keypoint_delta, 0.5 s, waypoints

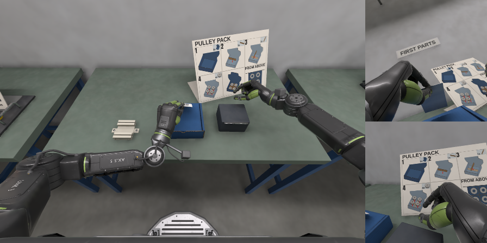R 242 461 520, -77 60 22, 1 -34 94, 6, tips 15 31 124, 16 62 125, 7 44 74, -10 40 66, -22 39 59. L -3 428 416, 40 35 85, 3 92 -39, 0, tips 16 -41 123, 17 -51 125, 7 -45 63, -10 -43 56, -22 -41 51. Base. Head 0 52. Camera 580, 0 78 62, 100 0 0

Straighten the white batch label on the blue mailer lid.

R404502493505507486505508496t500500500i500500500m500500499r500500500l500500500 L504513503499514493495517497t500491497i502514494m500500500r500501500l501500500 B499500500
